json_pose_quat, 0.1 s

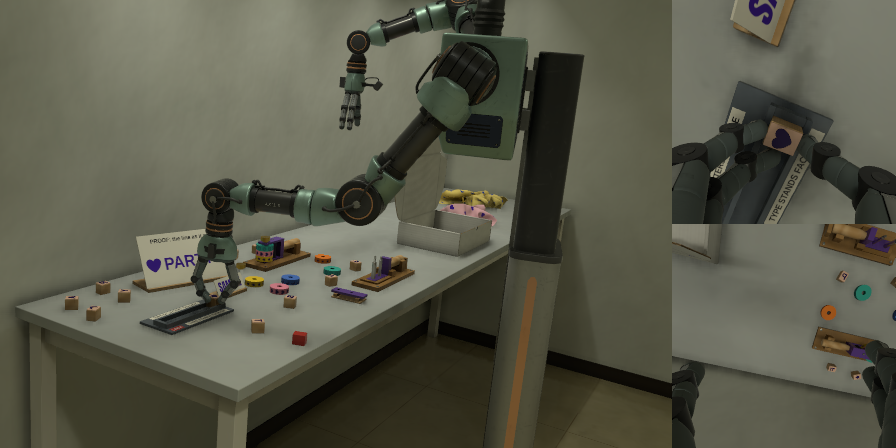R 448 -462 1157, 0 0 -100, 0 100 0, 126, tips 0 -75 146, 12 74 147, -12 74 147. L 575 214 797, 4 -2 -100, -100 -4 -4, 17, tips 0 19 145, 12 -21 147, -12 -10 144. Base. Camera -51 1680 1346, 23 -95 -22, -96 -25 8
{"right": {"position": [0.448, -0.462, 1.157], "rotation": [0.000, 0.000, -1.000, 0.000], "gripper": 0.126, "thumb": [0.000, -0.075, 0.146], "index": [0.012, 0.074, 0.147], "middle": [-0.012, 0.074, 0.147]}, "left": {"position": [0.575, 0.214, 0.797], "rotation": [0.007, -0.722, 0.692, -0.022], "gripper": 0.017, "thumb": [0.000, 0.019, 0.145], "index": [0.012, -0.021, 0.147], "middle": [-0.012, -0.010, 0.144]}, "base": [0.000, 0.000, 0.000]}

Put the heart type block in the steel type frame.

{"right": {"position": [0.447, -0.463, 1.157]}, "left": {"position": [0.575, 0.214, 0.798], "rotation": [0.007, -0.722, 0.692, -0.023], "gripper": 0.024, "thumb": [0.000, 0.022, 0.145], "index": [0.012, -0.025, 0.147], "middle": [-0.012, -0.014, 0.144]}}
